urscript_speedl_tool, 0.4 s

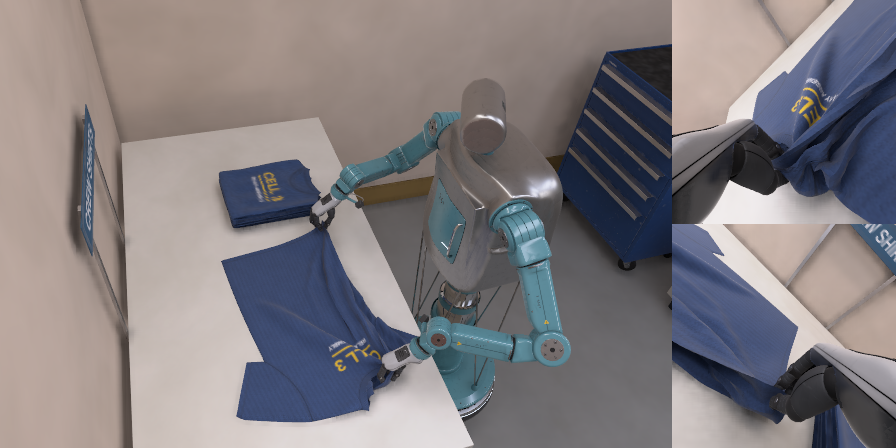R 6 1385 1405, 0 100 0, -96 0 -28, 0, tips 15 38 124, 21 53 126, 3 52 124. L 215 1433 853, -1 100 0, 96 1 27, 0, tips 5 -46 121, 21 -47 125, 6 -66 131. Base. Camera 2258, 3 70 72, 100 -4 0

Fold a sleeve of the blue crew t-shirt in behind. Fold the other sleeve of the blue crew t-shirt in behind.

speedl(in_tool([0.004, -0.031, 0.005, 0.00, 0.00, 0.00]), a=5) # right
rq_move(255) # right
set_thumb([0.000, 0.000, 0.000]) # right
set_index([0.000, 0.000, 0.000]) # right
set_middle([0.000, 0.000, 0.000]) # right
speedl(in_tool([0.000, 0.039, 0.001, 0.00, 0.00, 0.00]), a=5) # left
rq_move(255) # left
set_thumb([0.000, 0.000, 0.000]) # left
set_index([0.000, 0.000, 0.000]) # left
set_middle([0.000, 0.000, 0.000]) # left
set_base([0.000, 0.000, 0.000])
